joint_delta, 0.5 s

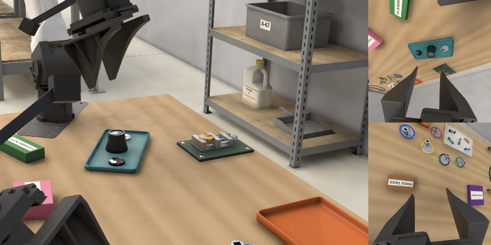R joints -30 -32 143 42 63 92, 313 -312 113, 58 18 -79, 76 -47 44, 75. L joints 50 -36 130 64 102 29, 182 181 122, 40 -14 -90, 32 95 -1, 54. Camera 450 -722 397, -14 93 -35, 99 16 4

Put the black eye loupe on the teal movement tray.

L503497487519502506500
